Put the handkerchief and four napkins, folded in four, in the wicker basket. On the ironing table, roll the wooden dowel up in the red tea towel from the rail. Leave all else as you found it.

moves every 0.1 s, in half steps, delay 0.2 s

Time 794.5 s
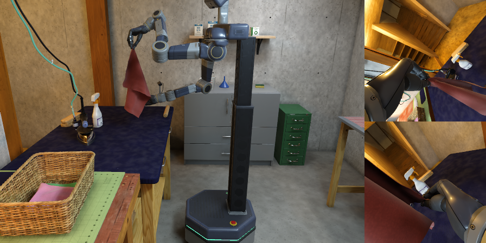C518 R422618707430527434432500573000t515545625i521555627m505548626r487547622l473549609e539601766 L424526694473591469596523484000t515459626i522449626m504452626r487453622l473452609e471529642

hold
hold
hold
hold
hold
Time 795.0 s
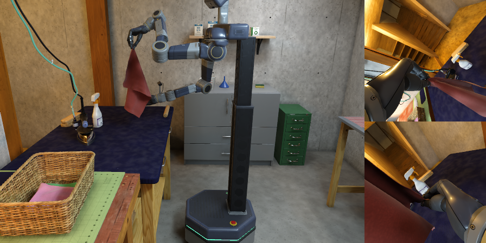C518 R422618707430527434432500573000t515545625i521555627m505548626r487547622l473549609e539601766 L424526694473591469596523484000t515459626i522449626m504452626r487453622l473452609e471529642

hold
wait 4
Re482494518
Re466486535
Re458480541
Re455476540
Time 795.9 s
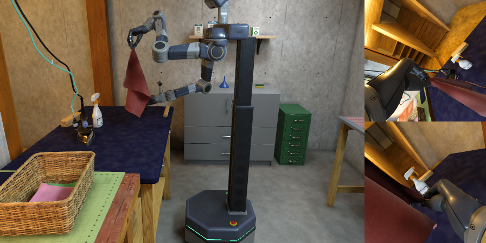C518 R422619707430527434432500573000t515545625i521555627m505548626r487547622l473549609e538601767 L424526694473591469596523484000t515459626i522449626m504452626r487453622l473452609e471529642

Re452474539
Re451470535
R504492509502488499500e471470545 L507498496502500499500
R507488523504474498500e494468561 L512496492504502500500
R509484531504470498500e501464566 L513496487504502500500
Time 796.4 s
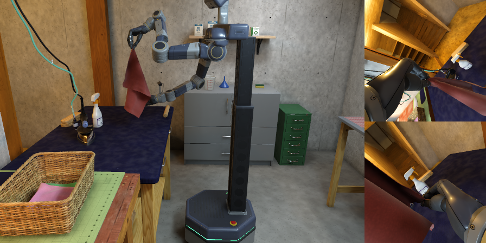C518 R422618707431527433431500572000t515545625i521555627m505548626r487547622l473549609e526593781 L424526694473591469596523484000t515459626i522449626m504452626r487453622l473452609e471529642

R511484532504468498500e501460562 L512498483504500498500
R511484530504466500500e505460555 L512500479505500497500
R510484529504466500500e510470542 L512502474506502499500
R508484525504468498500e521486525 L511506468506502499500
R508482525504468498500e532508502 L510510466506502499500
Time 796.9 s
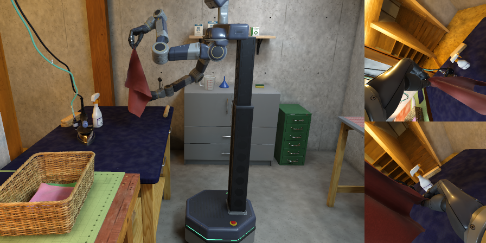C518 R425615715454531417412499548000t515545625i521555627m505548626r487547622l473549609e528583797 L427526690474593474596522484000t515459626i522449626m504452626r487453622l473452609e471532637

R508482525505468497500e533522486 L511512463506502499500
R509482522504468498500e517518485 L510516462507502496500
R509486522504468498500e497504495 L509518460507500496500
R508482521504468500500 L509522460508500498500
R507480519504466498500 L509524460508502498500
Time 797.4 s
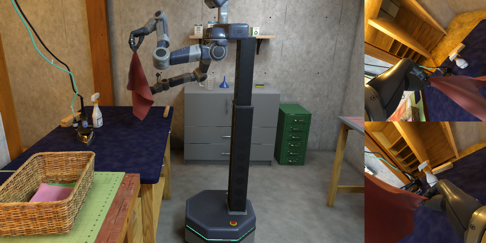C518 R428611722481535408402500520000t515545625i521555627m505548626r487547622l473549609e533585796 L429530681475595480596522484000t515459626i522449626m504452626r487453622l473452609e474539628

R508480516504468498500 L510526457508502498500e521536456
R510478515510480502500 L509530455508502498500
R512476512518492505500 L509532455508502498500
R514476511523500506500 L510534457508502498500
R513478513523502506500 L510536462508502498500
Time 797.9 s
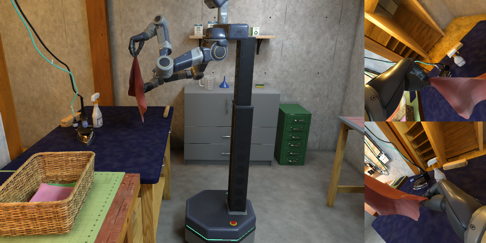C518 R430606728504542409400499495000t515545625i521555627m505548626r487547622l473549609e528578802 L431538669476596488596522484000t515459626i522449626m504452626r487453622l473452609e480550616

R512478514521502507500 L509538464508502498500
R511478513523502506500 L507540465508502498500
R512478512523500506500e489436537 L506542466508502498500
R512476512523500506500 L506544468508502498500
R512476510523502506500 L508544471508502498500
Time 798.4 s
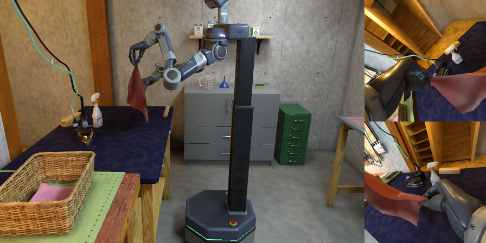C518 R433601732500559419400495496000t515545625i521555627m505548626r487547622l473549609e528568810 L432548660478597495596521483000t515459626i522449626m504452626r487453622l473452609e488562610

R512476510521502507500 L510544475508502498500
R513476509521500507500 L509544478508502498500e547542490
R513476509523500506500 L508544480508502498500
R512476505522502505500 L509542482508502498500
R512478505522502505500e488454504 L508542485508502498500
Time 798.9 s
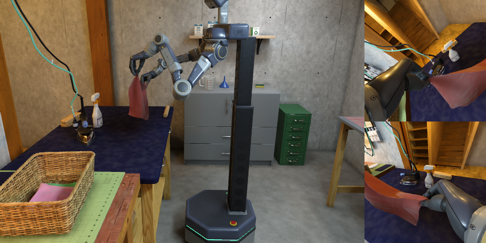C518 R436595736495577436401488494000t515545625i521555627m505548626r487547622l473549609e524543819 L434561653479598505596521483000t515459626i522449626m504452626r487453622l473452609e504577606

R510478506523502506500e496466504 L507540488506502499500
R510476506523502506500e496478502 L508538489506500499500
R512474505523500506500e495488498 L508534494506500499500
R512476505523500506500e496488500 L509532496506502499500
R512476505523502506500e493484499 L507528496506502499500
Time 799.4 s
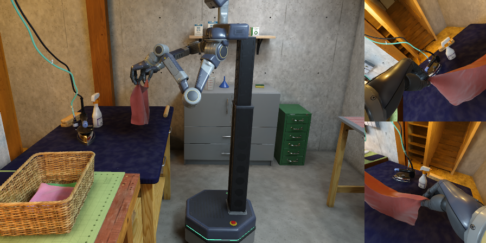C518 R438589739489589455401484493000t515545625i521555627m505548626r487547622l473549609e523535820 L436573649481597512596521484000t515459626i522449626m504452626r487453622l473452609e515587609

R511474504523502506500e487476495 L507524496
R510474502523502506500 L508518498504500498500
R509476500521502507500 L509514500504502498500
R508484498515500504500 L506508499
L504502500502500499500
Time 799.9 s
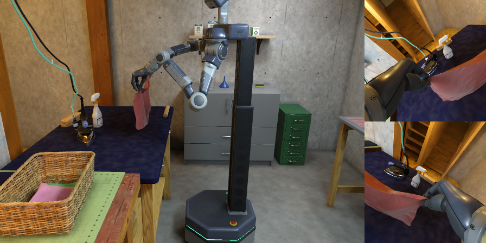C518 R440582741483595476402480491000t515545625i521556627m505548626r487547622l473549609e521529819 L437580649482597516596520483000t515459626i522449626m504452626r487453622l473452609e521591612

hold
hold
hold
hold
hold
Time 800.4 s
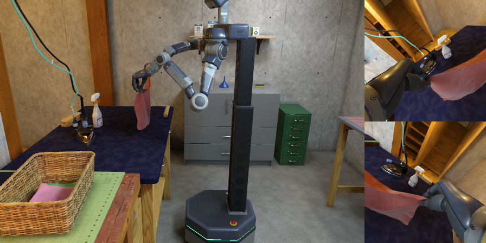C518 R440581741482596480403480490000t515545625i521556627m505548626r487547622l473549609e520528819 L438581649483597518596520483000t515459626i522449626m504452626r487453622l473452609e522592612

hold
hold
hold
hold
R503498501
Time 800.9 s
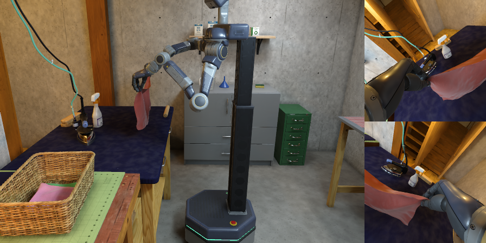C518 R440581741482596480403480490000t515545625i521556627m505548626r487547622l473549609e520528819 L438581649483597517596520483000t515459626i522449626m504452626r487453622l473452609e521592612

hold
hold
hold
hold
hold
hold
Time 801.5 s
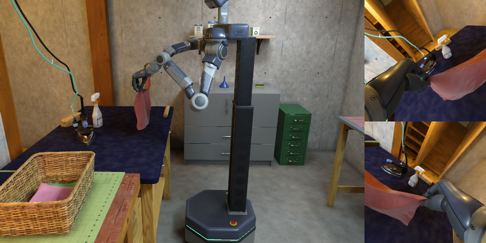C518 R440581741482596480403480490000t515545625i521556627m505548626r487547622l473549609e520528819 L438581649483597517596520483000t515459626i522449626m504452626r487453622l473452609e521592612

R496500497 L496500497
R465500493 L466500490
R434502488503498501500e446496473 L431500483498502501500
R420504486e438492466 L419502480
R421506485503500501500e443496466 L421502481
R429506488503500501500 L429502482
R437508491503498501500 L437500484499500503500
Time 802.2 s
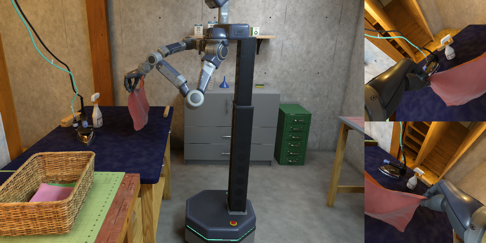C518 R428582739482597481403480488000t515545625i521556627m505548626r487547622l473549609e510527814 L425581646483597517596520482000t515459626i522449626m504452626r487453622l473452609e514587609

R445508492 L443500488499502503500
R447510493501500502500e460506468 L446502489
R450512493504500503500e466504468 L451506491
R454512496e470504470 L456506493498500501500
R461512497503498501500 L462504494
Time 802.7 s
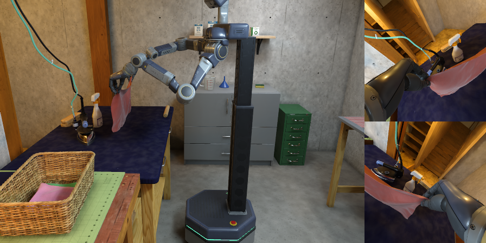C518 R409585736482597483403480487000t515545625i521556627m505548626r487547622l473549609e498528805 L406582642483597517596520481000t515459626i522449626m504452626r487453622l473452609e503579608

R469512500 L467506496
R473514500 L473510500
R476518501 L474512502
R477522503 L477520503e487488504
R480524501 L480526501
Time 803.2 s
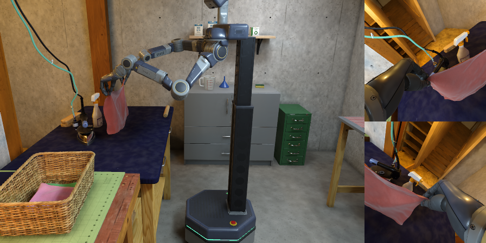C518 R397590735482597485403480486000t515545625i521556627m505548626r487547622l473549609e491531797 L394585641483597516596520480000t515459626i522449626m504452626r487453622l473452609e496573611

R487526500 L487528500
R493526499 L494528501501502502500
R505528502 L506528499
R518532500e502516499 L518530500
R527532500e504516503 L525532501
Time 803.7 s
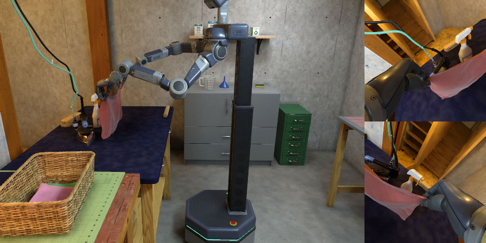C518 R392597736482597485403480486000t515545625i521556627m505548626r487547622l473549609e489537794 L389593641483597516596521480000t515459626i522449626m504452626r487453622l473452609e496574612

R530532498e507522505 L530534501
R531534500501500502500e511526508 L533536499
R533536499e513528509 L535534498499500503500
R536536500502500504500e519534511 L536536500
R539534498e521538512 L539538498499500503500
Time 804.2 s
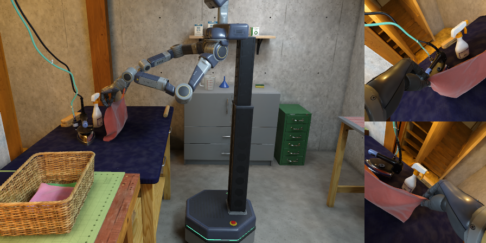C518 R399607736481597485403479485000t515545625i521556627m505548626r487547622l473549609e493543797 L397603641482597516596521480000t515459626i522449626m504452626r487453622l473452609e505583612

R542534499501500502500e523540511 L542538499
R542536499499500503500e527544509 L544536498499500503500
R542536499499500503500e528544506 L546536498
R544536498501500502500e532544506 L547540499499500503500
R546536498502500504500e534546506 L547540499
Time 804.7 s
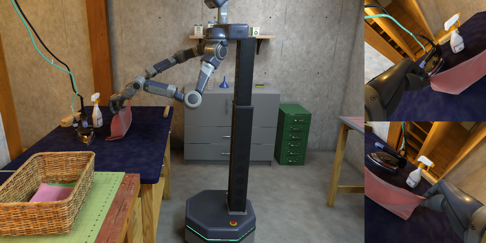C518 R410617735479597486404476486000t515545625i521556627m505548626r487547622l473549609e501555801 L407613640479597515595524480000t515459626i522449626m504452626r487453622l473452609e518592615

R546536498 L547538499499500503500
R544534498501500502500 L547538499
R542534499501500502500 L547536499499500503500
R542534499501500502500 L544536498
R539534498502500504500 L543538497501500502500
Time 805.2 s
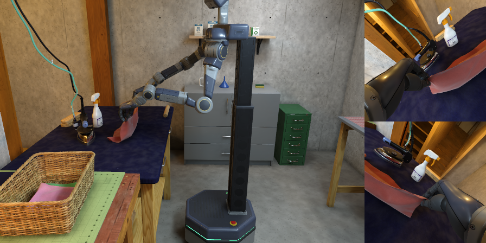C518 R421627735476596487404474485000t515545625i521556627m505548626r487547622l473549609e512567802 L420625640477596515594526480000t515459626i522449626m504452626r487453622l473452609e533600624

R539534498501500506500 L541536498500500504500
R539532498502502508500 L542536499497498508500
R539530498503502510500 L542534499498498510500
R538532499503500510500e557540481 L540534500498500510500
R538532499502500508500 L539534498497500508500
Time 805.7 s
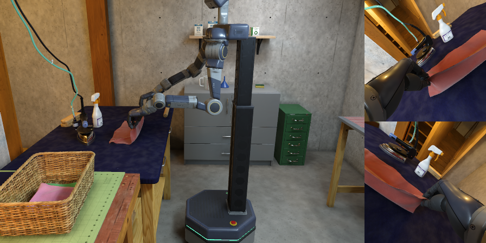C518 R431636735472595488406470486000t515545625i521555627m505548626r487547622l473549609e524578800 L430634640473595514593530480000t515459626i522449626m504452626r487453622l473452609e544603635

R537532498502500508500 L539534498497500508500
R535530498503502510500 L539534498498498510500
R535530498503502510500 L538534499498498510500
R537530498503500510500 L538534499498500510500
R537528498503500510500 L539532498497500508500
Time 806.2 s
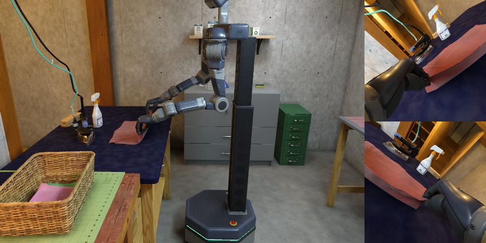C518 R441646734462592490409461486000t515545625i521555627m505548626r487547622l473549609e546592790 L441645640463592512590539481000t515460626i522449626m504452626r487453622l473452609e555602656

R535528498502500508500e548514467 L538532497497500508500e508488543
R530526498504500507500e534508479 L534530497498500510500
R520516499503500505500e519504488 L520518499
R507506501 L507506501
hold
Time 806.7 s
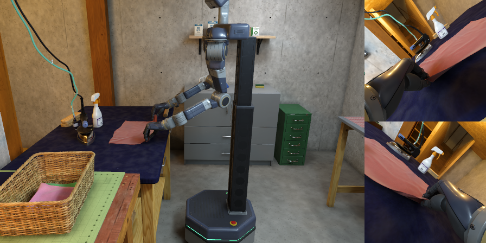C518 R450653734454589493413454485000t515545625i521555627m505548626r487547622l473549609e559596782 L451653639455589510586546480000t515460626i522449626m504452626r487453622l473452609e557600666

hold
hold
hold
Rt502514495i499489496m500497498r500502500l499501500 Lt501483494i498510496m500503498r500499500l499498500
Rt501502498i500498498m499506499r499509501l499507501 Lt501495497i499500499m500495499r500491500l499493501
Rt500487499i500508499m499515499r500514501l500514501 Lt500508499i499489500m500484501r500486501l499483500
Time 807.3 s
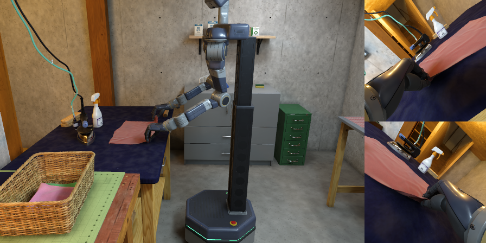C518 R450653734454589493413454485000t515545625i521555627m504548626r487547622l472549609e559596782 L451653639455589510586546480000t515459626i522449626m504452626r487453622l472451609e557600666

Rt500482499i500511499m500515500r500516500l501514500 Lt500514499i499486499m500482500r500484500l500482500
Rt500480500i500511499m500513501r501512499l501513499 Lt500516500i499485499m500486500r501490499
Rt500490500i500506499 Lt500509500i499492500m500494499r500493499l501494499
Ri500501500m500503500 Lt500503500i500498500r500496500
hold
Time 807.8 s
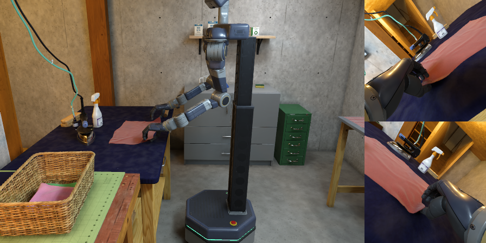C518 R450653734454589493413454485023t515528624i521567625m504565626r488566622l473567609e559596782 L451653639455589510586546480024t515472624i521433625m504433625r488435621l472432609e557600666

R506500499t500498501i500500501m500501500r500501500l500501500 L504500498t500501500l500499500
R514500502501498497500m500501500 L510500497498502496500
R524498504502498495500t501497501i500501500m500501500r500501500l500501500e488480539 L517498494499502494500t500502500i500499500r500499500
R531496505502498495500e484474550 L522496491499502494500l500499500
R532496506500498496500t500496501m500501500r500501500l500501500e489474546 L523496489499504494500m500499500r500499500
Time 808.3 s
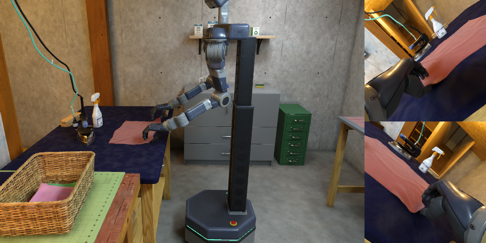C518 R453653734456590493412456484024t515528624i521567626m504567626r488567622l473569609e558593787 L452653639457590510587544479025t515473624i521433625m504433625r487433622l473431609e557599667

R529494506500498496500t500498500e492476538 L523496489499504494500
R522488505503498496500t500497500i500504500m500504500r500504500l500504500e488478530 L519492488497502495500t500502500i500498500m500497500r500497500l500497500
R515482504504502494500t500498499e484482526 L511486490493502495500
R513474503506506490500t500495500i500506500m500506500r500506500l500506500e478482524 L509478491490504494500t500504500i500496500m500496500r500496500l500496500
R510462502506506490500 L507468492492504493500
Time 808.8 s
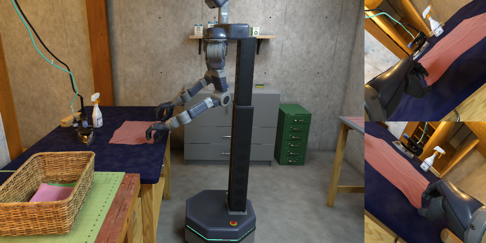C518 R460651736461592494410460483032t515523625i521570626m504570626r488571622l473573609e555587797 L458651636463592508589538475029t515475624i521431625m504431625r487430622l473428609e558599668

R505452502506504490500t500494500i500505500m500505500r500506500l500505500 L505460493492502493500t500505500i500495500m500496500r500496500l500496500
R504446503506504490500 L504454494490502494500
R504456500504504494500 L504462496493502495500
R504478498l500501500 L504482498
R502494499
